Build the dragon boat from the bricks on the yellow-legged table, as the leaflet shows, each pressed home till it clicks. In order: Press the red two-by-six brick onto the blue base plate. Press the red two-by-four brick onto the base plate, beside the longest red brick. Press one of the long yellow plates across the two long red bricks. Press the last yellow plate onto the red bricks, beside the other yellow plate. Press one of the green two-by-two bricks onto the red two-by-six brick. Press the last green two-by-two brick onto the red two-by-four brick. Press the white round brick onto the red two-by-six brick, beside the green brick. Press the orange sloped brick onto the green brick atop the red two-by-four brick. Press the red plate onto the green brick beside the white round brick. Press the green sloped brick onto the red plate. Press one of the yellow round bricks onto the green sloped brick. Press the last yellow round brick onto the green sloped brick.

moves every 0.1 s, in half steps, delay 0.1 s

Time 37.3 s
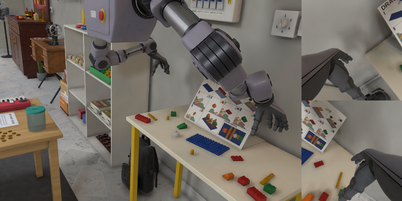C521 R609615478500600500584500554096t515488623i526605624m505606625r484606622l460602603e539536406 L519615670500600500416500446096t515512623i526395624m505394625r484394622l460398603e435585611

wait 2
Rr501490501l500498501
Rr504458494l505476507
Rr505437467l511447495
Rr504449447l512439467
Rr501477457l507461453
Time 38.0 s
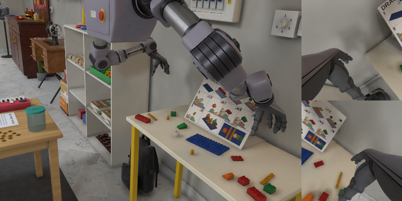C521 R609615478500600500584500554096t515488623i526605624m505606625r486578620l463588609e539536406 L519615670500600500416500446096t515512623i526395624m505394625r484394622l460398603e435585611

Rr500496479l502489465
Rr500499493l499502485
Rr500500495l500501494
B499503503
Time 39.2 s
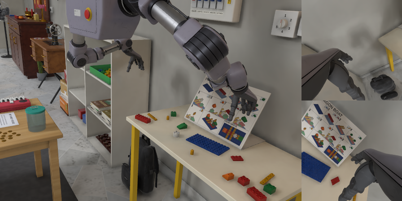C521 R594614516500600500574500568096t515488623i526605624m505606625r489540566l473537560e536536433 L473615690500600500426500433096t515512623i526395624m505394625r484394622l460398603e399585617

B474561565
B473562566
B474561564
B476557560
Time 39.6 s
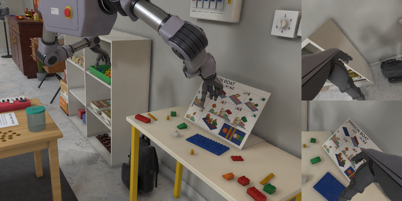C521 R568614556500600500559500581096t515488623i526605624m505606625r489540566l473537560e528536463 L416614703500600500441500419096t515512623i526395624m505394625r484394622l460398603e358585617

B478552555
B481547549
B484539541
B488530531
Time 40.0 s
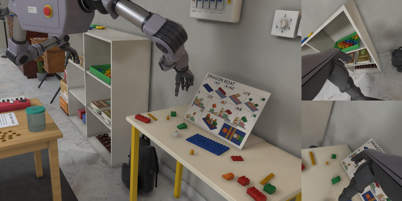C521 R543615582500600500546500589096t515488623i526605624m505606625r489540566l473537560e516536487 L371614705500600500453500411096t515512623i526395624m505394625r484394622l460398603e323584611

B492520521
B497510511
hold
hold
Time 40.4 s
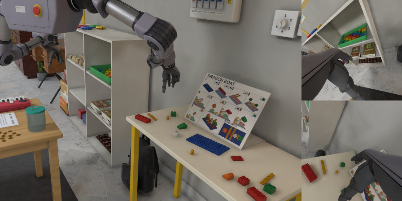C521 R527615596500600500538500592096t515488623i526605624m505606625r489540566l473537560e510536497 L344614703500600500461500408096t515512623i526395624m505394625r484394622l460398603e308585606

hold
hold
hold
hold
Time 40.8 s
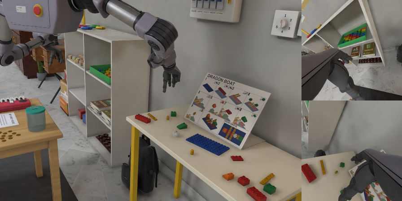C521 R528615595500600500539500592096t515488623i526605624m505606625r489540566l473537560e510536497 L345615703500600500461500408096t515512623i526395624m505394625r484394622l460398603e309585606

hold
R496502500500502500500
R478508507500506500500t500503501i500497501m500496500
R455516517500512500500t500507501i499493501m500493500
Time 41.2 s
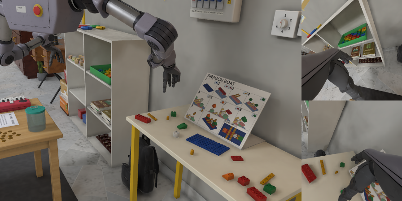C521 R528615596500600500539500592096t515488623i526605624m505606625r489540566l473537560e510538496 L345615703500600500461500408096t515512623i526395624m505394625r484394622l460398603e309585606

R437530526500516500500t500510501i499490501m500490500
R432544528500518500500t500511501i499490500m500489500
R432554528500518500500t500510500i499490500m500489500
R430570526500520500500t500511500i499490500m500489500
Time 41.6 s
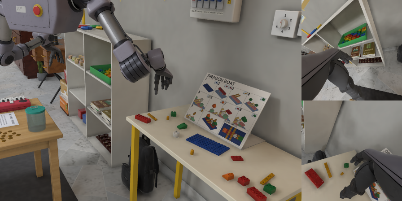C521 R518619599500600500547500588086t515496624i525596626m505598625r489540566l473537560e483570499 L345615703500600500461500408096t515512623i526395624m505394625r484394622l460398603e309585606

R426588529500520500500t500511500i499489500m500489500
R432602526500518500500t500504500i500499500m500498500
R443610522500514500500t501517499i500493500m500492499r500500498l500501498
R467598512500508500500t500501500i500499500m500498500r500501500l500501500
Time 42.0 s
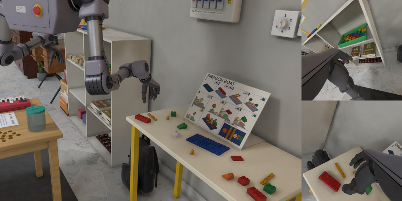C521 R503636605500600500559500580060t515509625i524583626m505584625r489540566l473537560e448589515 L345615703500600500461500408096t515512623i526395624m505394625r484394622l460398603e309585606

R484578505500504500500t500501500i500496500m500497500r500500501
R494546500t499496500r500500501l500500501
R498516500
hold
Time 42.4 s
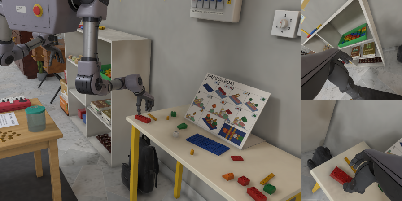C521 R496655608500600500564500577053t515513625i524581626m505581625r489540566l473538560e440591521 L345615703500600500461500408096t515512623i526395624m505394625r484394622l460398603e309585606

hold
hold
hold
R500514500t500503500i500496499m500497500
R498528500t500505500i499495499m500495500
